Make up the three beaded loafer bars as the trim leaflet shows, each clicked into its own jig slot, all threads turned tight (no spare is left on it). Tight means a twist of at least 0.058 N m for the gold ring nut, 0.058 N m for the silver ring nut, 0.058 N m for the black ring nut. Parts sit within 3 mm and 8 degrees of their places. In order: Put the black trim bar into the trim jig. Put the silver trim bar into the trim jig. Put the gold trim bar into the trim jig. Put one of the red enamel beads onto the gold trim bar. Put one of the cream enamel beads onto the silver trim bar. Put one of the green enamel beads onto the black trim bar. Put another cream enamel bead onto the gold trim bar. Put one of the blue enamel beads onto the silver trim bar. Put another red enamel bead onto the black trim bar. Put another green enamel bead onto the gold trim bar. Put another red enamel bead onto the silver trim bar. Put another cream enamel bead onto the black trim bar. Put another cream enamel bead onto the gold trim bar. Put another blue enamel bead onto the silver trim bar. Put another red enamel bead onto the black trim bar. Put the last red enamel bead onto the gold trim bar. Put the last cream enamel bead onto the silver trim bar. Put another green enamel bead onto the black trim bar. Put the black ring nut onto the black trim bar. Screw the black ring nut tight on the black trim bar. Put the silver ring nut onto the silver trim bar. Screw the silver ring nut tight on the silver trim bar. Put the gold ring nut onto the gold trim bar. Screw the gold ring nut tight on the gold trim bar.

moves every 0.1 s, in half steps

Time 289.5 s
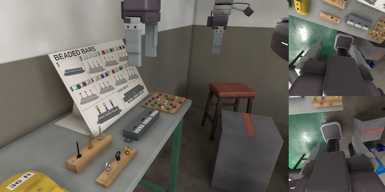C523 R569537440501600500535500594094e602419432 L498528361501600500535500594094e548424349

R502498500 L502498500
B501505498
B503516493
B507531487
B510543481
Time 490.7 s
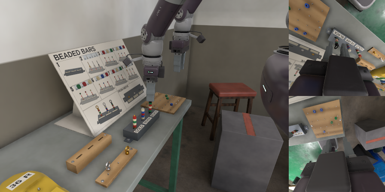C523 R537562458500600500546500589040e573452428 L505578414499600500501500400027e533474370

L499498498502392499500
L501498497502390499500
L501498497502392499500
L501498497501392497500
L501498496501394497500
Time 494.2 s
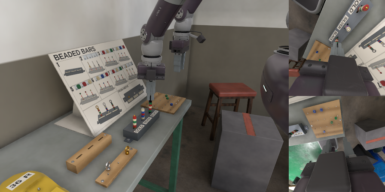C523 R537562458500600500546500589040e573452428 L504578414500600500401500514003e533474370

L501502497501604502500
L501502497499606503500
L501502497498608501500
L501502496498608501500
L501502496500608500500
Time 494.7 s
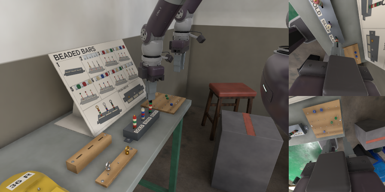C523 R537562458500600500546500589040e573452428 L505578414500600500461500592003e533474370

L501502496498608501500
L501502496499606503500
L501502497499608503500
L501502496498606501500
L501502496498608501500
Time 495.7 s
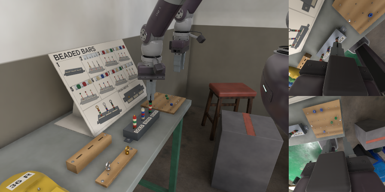C523 R537562458500600500546500589040e573452428 L505578414500600501600500492003e533474370

L501502496499606503500
L501500496499606503500
L501500496499608503500
L499500496499608503500
L499500496499608503500
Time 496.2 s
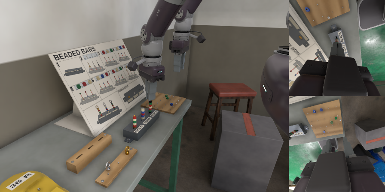C523 R537562458500600500546500589040e573452428 L505578414500600501545501410003e533474370

L499500496499608503500
L499500496499606503500
L499500498499608503500
L499500498499608503500
L499500498501598502500
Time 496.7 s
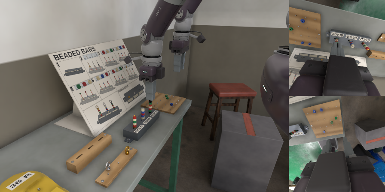C523 R537562458500600500546500589040e573452428 L505578414500600500447500415003e533474370

L499500498501560502500
hold
hold
hold
L499500498501500502524
hold
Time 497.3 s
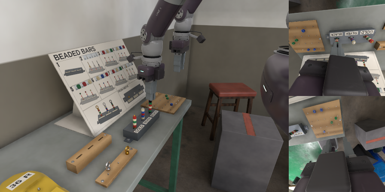C523 R537562458500600500546500589040e573452428 L505578414500600500432500426014e533474370

hold
L501498497
hold
L501496497
L501496497500476500500
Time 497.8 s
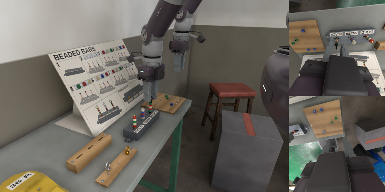C523 R537562458500600500546500589040e573452428 L504578414499600500433500426027e533474370

L501498497501432497500
L501498497501400497500
L499498498502394499500
L499498498502392499500
L501498497500392500500
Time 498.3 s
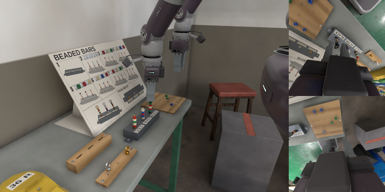C523 R537562458500600500546500589040e573452428 L504578414500600501512501401027e533474370

L501498497500394500500
L501498497502392499500
L501498497502392499500
L501498496501392497500
L501498497501394497500
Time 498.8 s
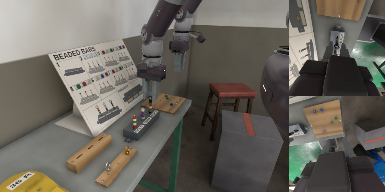C523 R537562458500600500546500589040e573452428 L504578414500600500591501459027e533474370

L501498497502392499500
L501498497500394500500
L501498497501394497500
L501498497501392497500
L501498497502392499500
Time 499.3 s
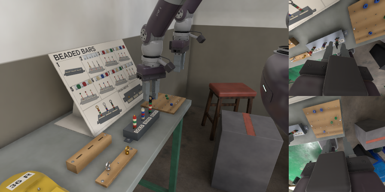C523 R537562458500600500546500589040e573452428 L505578414500600500582500557027e533474370

L501498497502394499500
L501498497502394499500
L499498498502394499500
L499498498501394497500
L501498497501392497500
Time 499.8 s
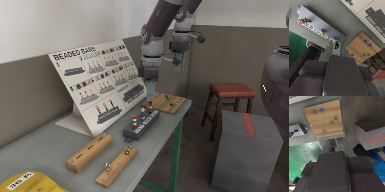C523 R537562458500600500546500589040e573452428 L504578414500600500494500600027e533474370

L501498497502392499500
L501498497502392499500
L501498497502394499500
L501498497500392500500
L501498497500392500500
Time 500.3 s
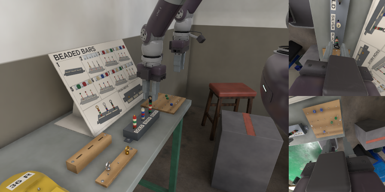C523 R537562458500600500546500589040e573452428 L505578414500600500411500546027e533474370

L499498498502394499500
L499498498502394499500
L501498497502418499500
L501498497500460500500
hold
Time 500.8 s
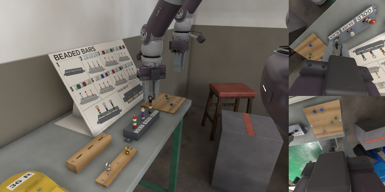C523 R537562458500600500546500589040e573452428 L504578414500600500405500469027e533474370

hold
L501498497502502499473
hold
hold
hold
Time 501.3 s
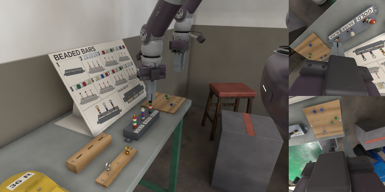C523 R537562458500600500546500589040e573452428 L504578414500600500405500470003e533474370

L501500497500508500500
L501500497499546503500
L501500497499586503500
L501502496498602501500
L499502496500604500500
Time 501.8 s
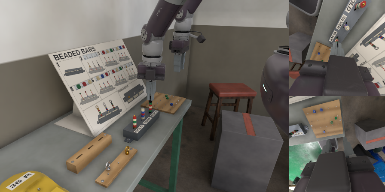C523 R537562458500600500546500589040e573452428 L505578414499600500403499523003e533474370

L499502496500608500500
L501502496499606503500
L501502496499608503500
L499502496498608501500
L499502496498606501500
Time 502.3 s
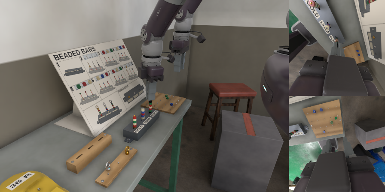C523 R537562458500600500546500589040e573452428 L505578414500600501469500595003e533474370

L499502498499608503500
L501502497499608503500
L499502498499606503500
L499502496501608502500
L499502496501606502500
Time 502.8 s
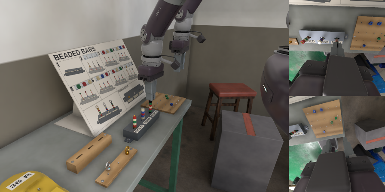C523 R537562458500600500546500589040e573452428 L505578414500600500566500575003e533474370

L499502498499606503500
L499502498499606503500
L501502497501594502500
L501502497501578502500
L501502497499564503500
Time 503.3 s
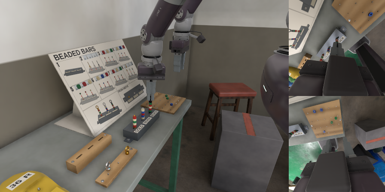C523 R537562458500600500546500589040e573452428 L505578414500600500600500494003e533474370

L501502497498554501500
L499502498500542500500
L501502496500534500500
L501502496501528502500
L501502497501520502500
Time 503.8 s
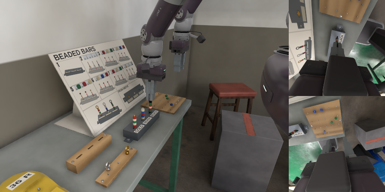C523 R537562458500600500546500589040e573452428 L505578414500600500590500457003e533474370

L499502498500510500500
hold
hold
hold
L501498497500500500500
hold
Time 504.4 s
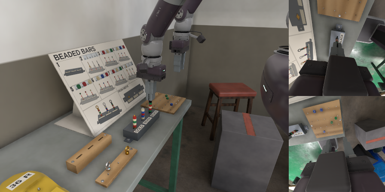C523 R537562458500600500546500589040e573452428 L504578414500600500588500452003e533474370

hold
hold
L501498497500500500512
hold
hold
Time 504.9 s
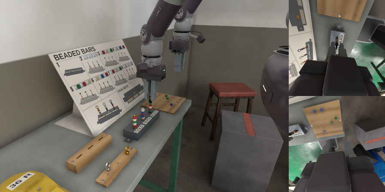C523 R537562458500600500546500589040e573452428 L505578414500600500588500452015e533474370

hold
L499494498
L501484496501500502500
L501476496
L501476497
L501482497
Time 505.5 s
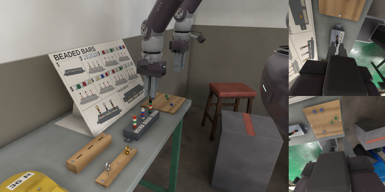C523 R537562458500600500546500589040e573452428 L504574414499600500588501452015e534471369

hold
hold
L501498497500500500485
hold
hold
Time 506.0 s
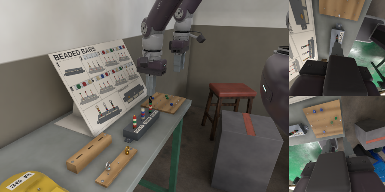C523 R537562458500600500546500589040e573452428 L505573414499600500588500452000e534471369

hold
hold
L499504498
L499512498
L501516496
L501514496
